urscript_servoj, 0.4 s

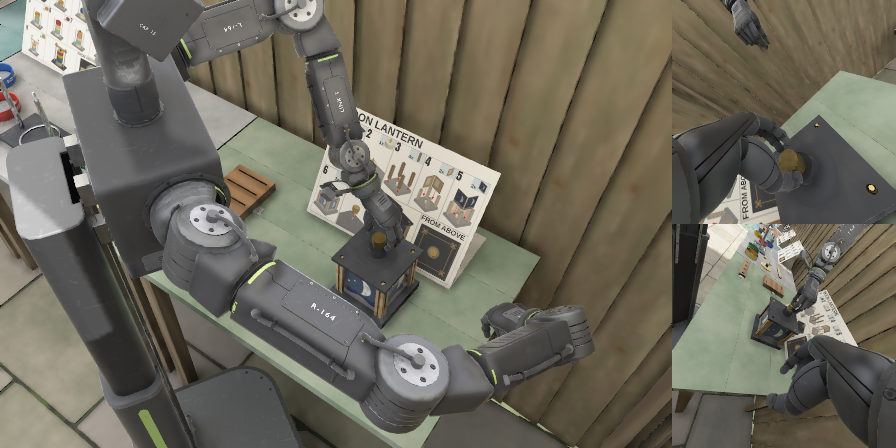R joints 70 61 -86 68 125 -74 -96, 504 -362 1054, 0 0 -100, -3 100 0, 18, tips 12 17 105, 13 61 105, 5 36 62, -8 33 55, -18 33 50. L joints 101 7 -146 101 0 -14 113, 452 -31 995, 0 -2 -100, -46 89 -1, 35, tips 12 -15 104, 20 -63 105, 5 -63 105, -8 -34 55, -18 -33 50. Torso joints 915. Base. Camera 18 -743 2020, 27 59 -76, 91 -41 1
servoj([1.2185, 1.0612, -1.5016, 1.1829, 2.1787, -1.2844, -1.6753]) # right
rq_move(196) # right
set_thumb([0.012, 0.017, 0.105]) # right
set_index([0.013, 0.061, 0.105]) # right
set_middle([0.005, 0.036, 0.062]) # right
set_ring([-0.008, 0.033, 0.055]) # right
set_little([-0.018, 0.033, 0.050]) # right
servoj([1.7602, 0.1204, -2.5461, 1.7576, -0.0015, -0.2414, 1.9697]) # left
rq_move(145) # left
set_thumb([0.012, -0.015, 0.104]) # left
set_index([0.020, -0.063, 0.105]) # left
set_middle([0.005, -0.063, 0.105]) # left
set_ring([-0.008, -0.034, 0.055]) # left
set_little([-0.018, -0.033, 0.050]) # left
set_torso([0.915])
set_base([0.000, 0.000, 0.0000])

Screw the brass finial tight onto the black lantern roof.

servoj([1.2172, 1.0592, -1.5018, 1.1791, 2.1793, -1.2844, -1.6776]) # right
rq_move(197) # right
set_thumb([0.013, 0.017, 0.105]) # right
servoj([1.5113, 0.1519, -2.2065, 1.8363, 0.5896, -1.1606, 2.0366]) # left
rq_move(144) # left
set_thumb([0.012, -0.016, 0.104]) # left
set_little([-0.017, -0.033, 0.050]) # left
set_base([0.000, 0.000, -0.0001])
